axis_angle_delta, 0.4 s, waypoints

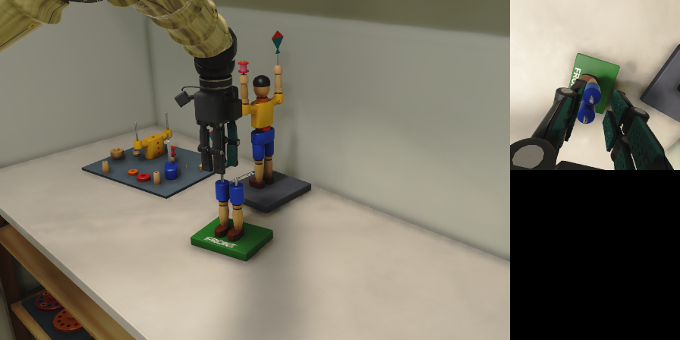R 658 -498 185, 0 1 -100, 100 1 0, 35. Base. Camera -173 -1106 598, 78 49 -39, 52 -85 -3

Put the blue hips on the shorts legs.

position: 5.9 9.0 0.7; rotation: -0.04 0.02 -1.00 14.3; gripper: 2.8
base: 0.0 0.0 0.0
